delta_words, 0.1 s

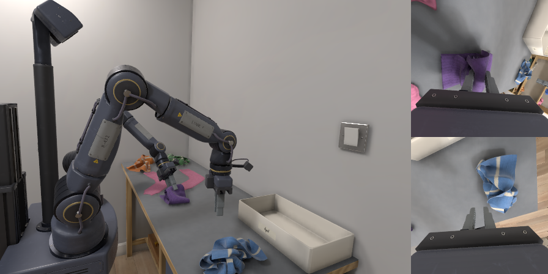R 55 334 708, 0 100 0, 19 0 -98, 18. L -138 419 1092, 45 75 -48, 52 -66 -55, 24. Base. Camera 1231, 1 14 99, 100 -4 0

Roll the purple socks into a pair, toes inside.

R right 0 tipaway 0 L up 18 away 1 tipaway 5 tipleft 5
